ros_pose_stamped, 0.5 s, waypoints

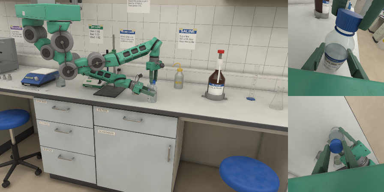R 501 -455 143, 0 1 -100, -99 -17 -1, 35. L 508 -460 64, 65 -69 -31, -73 -69 0, 62. Base. Camera -498 -1484 563, 63 70 -34, 75 -66 3
right_pose: {position: {x: 0.5011, y: -0.4550, z: 0.1432}, orientation: {x: -0.764, y: 0.645, z: 0.000, w: 0.003}}
right_gripper: {position: 0.0349}
left_pose: {position: {x: 0.5078, y: -0.4596, z: 0.0635}, orientation: {x: 0.744, y: -0.321, z: 0.538, w: 0.230}}
left_gripper: {position: 0.0616}
base: {forward: 0.0000, left: 0.0000, turn_left: 0.000}

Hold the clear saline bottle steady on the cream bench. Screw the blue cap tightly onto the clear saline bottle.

right_pose: {position: {x: 0.4983, y: -0.4537, z: 0.1389}, orientation: {x: -0.447, y: 0.894, z: 0.000, w: 0.000}}
right_gripper: {position: 0.0001}
left_pose: {position: {x: 0.5072, y: -0.4590, z: 0.0615}, orientation: {x: 0.746, y: -0.321, z: 0.536, w: 0.230}}
left_gripper: {position: 0.0535}
